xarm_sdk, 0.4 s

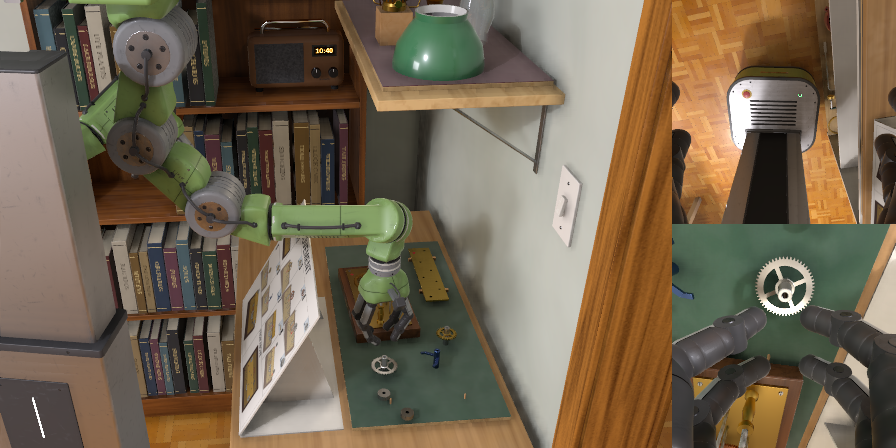R 113 -574 101, 1 0 -100, -43 90 0, 20, tips 19 -18 147, 18 18 147, -18 18 146, -18 -18 147. L 457 -44 261, 0 0 -100, 0 -100 0, 126, tips 18 74 147, 18 -74 147, -18 -74 147, -18 74 147. Base. Camera -1007 -614 983, 86 10 -50, 11 -99 0
right.set_servo_cartesian([112.9, -573.9, 100.6, -179.9, 0.3, -154.4])
right.set_gripper_position(138)
right.move_thumb(18.6, -18.3, 146.6)
right.move_index(18.4, 18.2, 146.6)
right.move_middle(-18.4, 17.9, 146.2)
right.move_ring(-18.4, -18.0, 146.5)
left.set_servo_cartesian([457.1, -43.6, 260.5, -179.9, 0.1, 0.0])
left.set_gripper_position(850)
left.move_thumb(18.4, 74.0, 146.6)
left.move_index(18.4, -74.1, 146.5)
left.move_middle(-18.4, -74.1, 146.5)
left.move_ring(-18.4, 74.1, 146.5)
base.move(0.0, 0.0, 0.0)

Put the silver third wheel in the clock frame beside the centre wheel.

right.set_servo_cartesian([110.1, -574.6, 76.7, -179.7, -0.2, -153.5])
right.set_gripper_position(139)
right.move_index(18.4, 18.7, 146.6)
right.move_middle(-18.4, 17.1, 146.5)
right.move_ring(-18.4, -18.3, 146.6)
left.set_servo_cartesian([457.5, -43.5, 260.3, -180.0, 0.0, 0.0])
